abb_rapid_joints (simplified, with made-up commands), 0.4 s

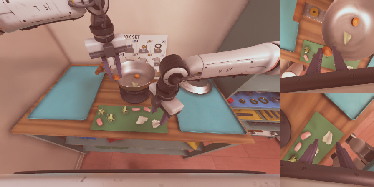R joints 99 30 -100 121 -86 81 -28, 346 -84 91, 0 -1 -100, -88 -47 0, 57. L joints 109 28 -95 90 -76 92 -95, 492 115 210, 5 0 -100, 40 -92 2, 31. Torso joints 380. Base. Head 0 50. Camera 147 0 494, 64 0 -77, 0 -100 0
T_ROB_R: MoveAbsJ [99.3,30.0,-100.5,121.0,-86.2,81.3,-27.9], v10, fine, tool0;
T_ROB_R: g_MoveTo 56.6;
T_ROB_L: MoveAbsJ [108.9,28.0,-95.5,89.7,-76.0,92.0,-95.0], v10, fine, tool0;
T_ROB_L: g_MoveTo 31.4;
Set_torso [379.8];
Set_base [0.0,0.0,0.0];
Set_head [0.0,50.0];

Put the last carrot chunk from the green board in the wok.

T_ROB_R: MoveAbsJ [97.6,29.8,-101.8,120.9,-88.5,80.1,-27.4], v40, fine, tool0;
T_ROB_L: MoveAbsJ [101.5,10.1,-97.9,57.6,-77.9,90.6,-94.0], v400, fine, tool0;
T_ROB_L: g_MoveTo 21.9;
